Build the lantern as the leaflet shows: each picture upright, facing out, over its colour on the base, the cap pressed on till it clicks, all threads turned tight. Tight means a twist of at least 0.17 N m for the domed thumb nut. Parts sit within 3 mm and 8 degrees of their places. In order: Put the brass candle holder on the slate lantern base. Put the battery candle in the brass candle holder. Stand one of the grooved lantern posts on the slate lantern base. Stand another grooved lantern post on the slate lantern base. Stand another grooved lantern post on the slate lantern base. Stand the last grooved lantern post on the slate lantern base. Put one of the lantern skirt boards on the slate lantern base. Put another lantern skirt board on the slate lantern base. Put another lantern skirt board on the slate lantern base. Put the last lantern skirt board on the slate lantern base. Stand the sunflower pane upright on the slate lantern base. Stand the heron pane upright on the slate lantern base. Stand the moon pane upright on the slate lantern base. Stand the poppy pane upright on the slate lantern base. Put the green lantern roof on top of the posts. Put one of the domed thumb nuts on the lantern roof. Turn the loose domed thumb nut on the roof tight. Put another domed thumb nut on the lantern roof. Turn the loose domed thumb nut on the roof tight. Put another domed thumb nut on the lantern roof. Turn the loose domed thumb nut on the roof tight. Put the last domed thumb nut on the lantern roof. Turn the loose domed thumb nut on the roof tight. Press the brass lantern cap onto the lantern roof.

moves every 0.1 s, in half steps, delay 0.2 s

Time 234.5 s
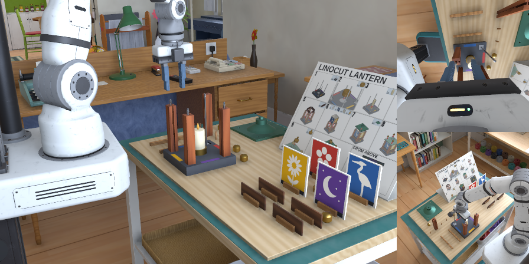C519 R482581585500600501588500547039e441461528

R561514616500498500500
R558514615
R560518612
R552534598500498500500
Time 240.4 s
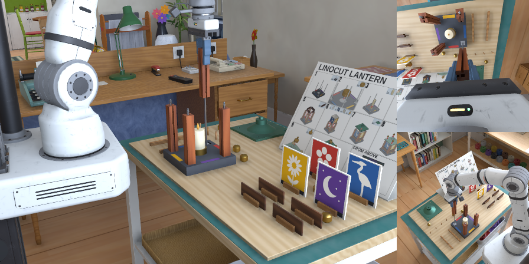C519 R502566588499600499453500588023e446463529

hold
R500498500
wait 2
R500516500
R500538500
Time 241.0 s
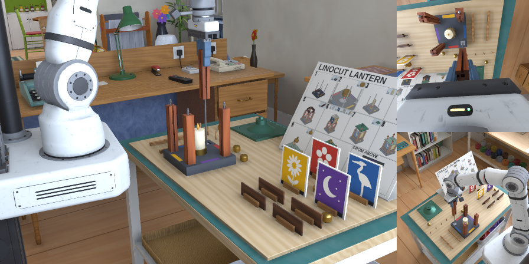C519 R502567588499600499453500588023e447463529

R500564500
R500582500
R500592500
R500596500
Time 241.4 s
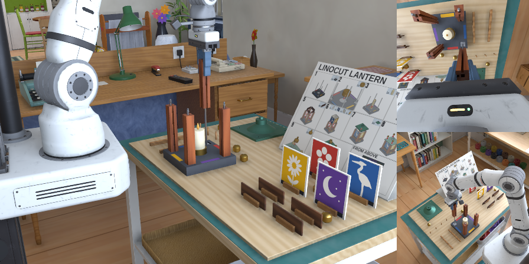C519 R502579588499600499453500588023e451465533

R500592500
R500584500
R500564500
R500544500
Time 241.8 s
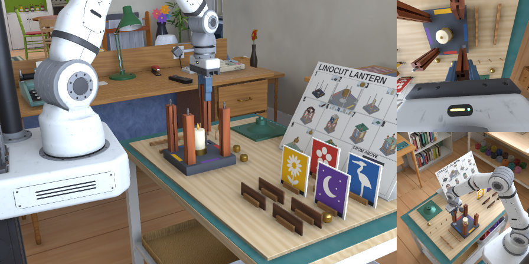C519 R502596588499600499453500588023e457470539

R500528500
R500518500
R500508500
hold
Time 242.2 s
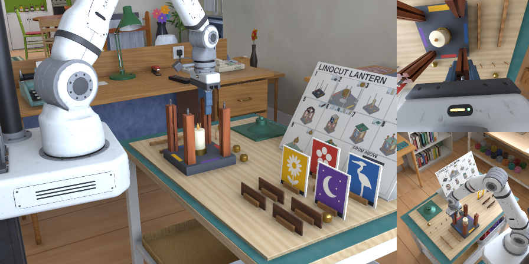C519 R502605588499600499453500588023e462474544

hold
R500502500500502500511
hold
hold
hold
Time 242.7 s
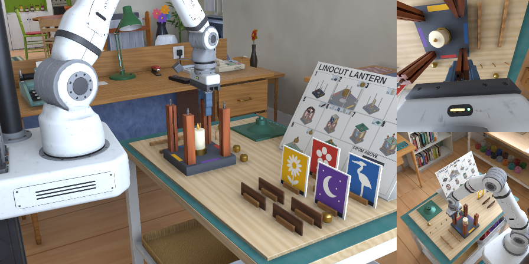C519 R502605588499600499454500589030e462475545

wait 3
R500496500
R499478498
R499452498
R500420500
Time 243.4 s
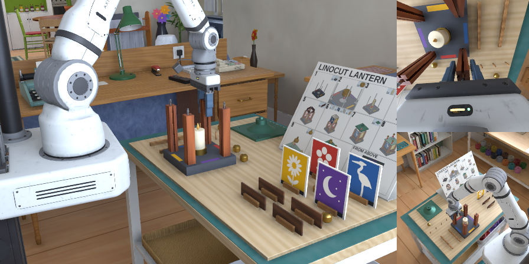C519 R502605588499600499454500589034e462475545

R501398496500502500500
R513396472500514500500
R527414441500530500486
R543460409500546500500
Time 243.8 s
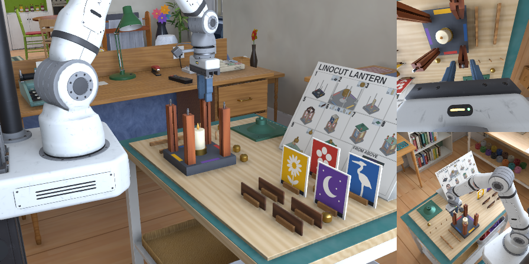C519 R502591588499600500454500589034e456469538

R553504392500558500500
R557530385498562501500
R559536382498562501500
R557542383498562501500
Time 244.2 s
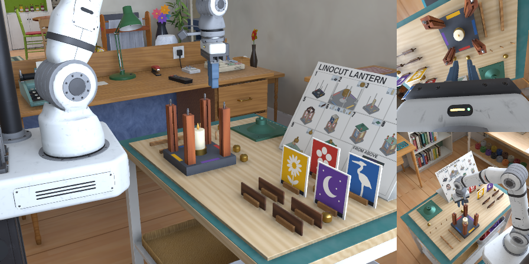C519 R510581571500600500482500598020e453464526

R556548385499562498500
R556552387499560498500
R554554388498558499500
R555558390498558501500
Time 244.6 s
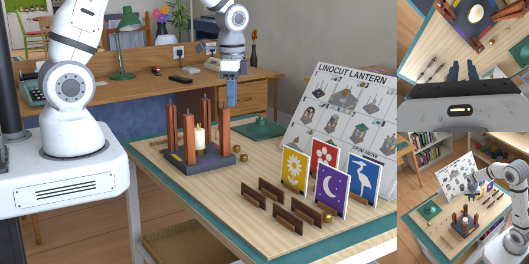C519 R521589547499600501526500596020e461466520

R555562391498558501500
R553566392499558498500
R550572397499554498500
R543580414498546499500
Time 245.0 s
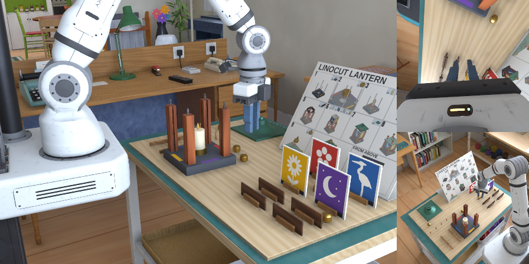C519 R532600525499600501563500577020e473471513

R534586435498534501500
R519576462498520501500
R508556483499510498500
R503528497
